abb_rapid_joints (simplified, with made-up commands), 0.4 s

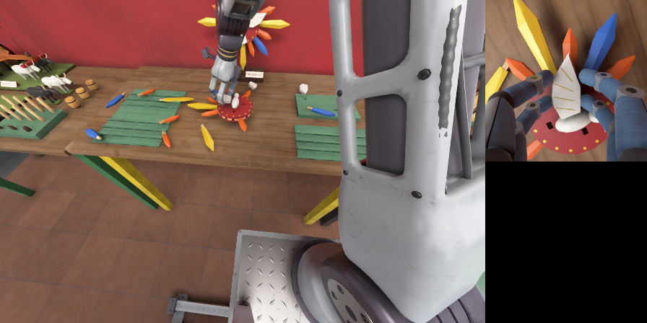R joints -27 33 91 13 46 41, 859 331 928, 8 22 -97, 93 -37 0, 29, tips 18 -22 147, 18 23 147, -18 25 148, -18 -25 148. Torso joints 339. Base. Camera 306 197 1299, 56 6 -83, 10 -100 0
MoveAbsJ [-27.4,33.4,91.0,12.6,46.0,41.2], v10, fine, tool0;
g_MoveTo 29.5;
Set_thumb [18.4,-22.1,147.1];
Set_index [18.4,23.4,147.0];
Set_middle [-18.4,24.7,148.0];
Set_ring [-18.4,-24.9,147.8];
Set_torso [338.9];
Set_base [0.0,0.0,0.0];

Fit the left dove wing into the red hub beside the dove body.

MoveAbsJ [-27.4,34.0,91.4,12.8,45.0,40.8], v30, fine, tool0;
g_MoveTo 29.7;
Set_index [18.4,24.1,146.5];
Set_middle [-18.4,15.3,145.7];
Set_ring [-18.4,-15.3,145.6];
Set_base [0.0,0.2,0.0];
